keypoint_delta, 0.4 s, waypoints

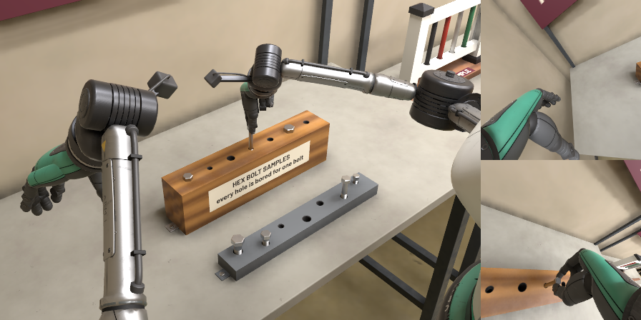R 14 661 1017, 1 100 0, -15 0 99, 3, tips 16 33 124, 17 58 125, 7 45 62, -10 43 56, -22 42 50. L -213 483 539, 0 100 0, 88 0 -48, 96, tips 15 12 123, 21 -106 124, 4 -106 125, -13 -107 122, -28 -104 102. Base. Camera 837, -1 60 80, 100 1 0

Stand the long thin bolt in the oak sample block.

R500508500500500503501500495t501511496i501490496m500500500r500500500l500500500 L500500500 B500500500
